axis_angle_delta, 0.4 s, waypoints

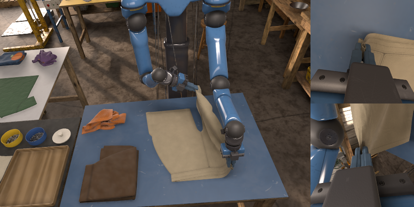R 342 117 1054, -11 86 -50, 6 -50 -87, 3. L 711 279 911, 14 4 -99, 14 -99 -3, 8. Base. Camera 1294 63 1911, -69 -13 -71, -10 99 -8

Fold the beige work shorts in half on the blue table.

right position: -0.9 -1.8 1.1; rotation: 0.98 0.03 -0.18 3.8; gripper: 0.0
left position: 0.3 -2.2 2.0; rotation: 1.00 -0.03 -0.01 1.0; gripper: 0.5
base: 0.0 0.0 0.0
